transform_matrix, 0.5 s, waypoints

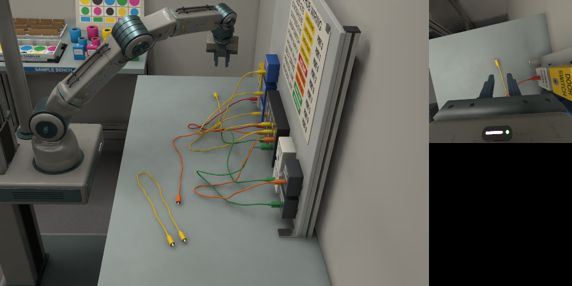R 611 327 180, 4 36 -93, 99 -11 -1, 28. Base. Camera 495 -1257 968, 5 81 -59, 100 -3 4
matrix: 0.108 0.993 0.036 0.611 0.926 -0.114 0.360 0.327 0.361 -0.005 -0.932 0.180; gripper: 0.028
base: 0.000 0.000 0.000

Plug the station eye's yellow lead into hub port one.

matrix: -0.184 0.980 -0.072 0.599 0.921 0.197 0.335 0.377 0.342 -0.004 -0.940 0.052; gripper: 0.031
